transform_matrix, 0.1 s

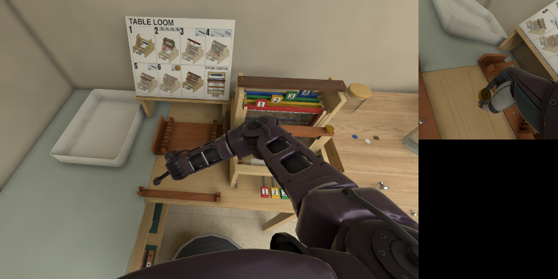R 456 77 821, 1 0 -100, 96 28 1, 12, tips 13 22 104, 13 56 105, 5 37 59, -9 34 53, -18 33 48. Base. Head -10 56. Camera 122 -13 1486, 55 -10 -83, -17 -99 0
matrix: -0.278 0.961 0.007 0.456 0.961 0.278 -0.001 0.077 -0.003 0.007 -1.000 0.821; gripper: 0.012; thumb: 0.013 0.022 0.104; index: 0.013 0.056 0.105; middle: 0.005 0.037 0.059; ring: -0.009 0.034 0.053; little: -0.018 0.033 0.048
base: 0.000 0.000 0.000
head: -0.172 0.975

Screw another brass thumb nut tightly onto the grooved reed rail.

matrix: -0.284 0.959 0.002 0.456 0.959 0.284 0.001 0.076 0.000 0.002 -1.000 0.878; gripper: 0.000; thumb: 0.014 0.034 0.102; index: 0.015 0.045 0.102; middle: 0.005 0.037 0.057; ring: -0.009 0.034 0.051; little: -0.017 0.033 0.047
